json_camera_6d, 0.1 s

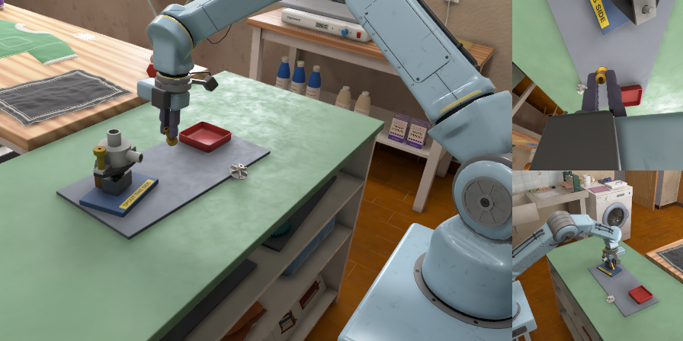R -169 -81 984, -12 87 47, -83 -35 44, 11. Base. Camera 586, 9 -85 -52
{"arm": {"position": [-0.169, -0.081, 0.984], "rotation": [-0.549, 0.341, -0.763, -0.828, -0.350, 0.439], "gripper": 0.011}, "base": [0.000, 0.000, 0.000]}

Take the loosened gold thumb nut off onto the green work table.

{"arm": {"position": [-0.149, -0.077, 0.961], "rotation": [-0.561, 0.481, -0.674, -0.828, -0.351, 0.438], "gripper": 0.000}, "base": [0.000, 0.000, 0.000]}
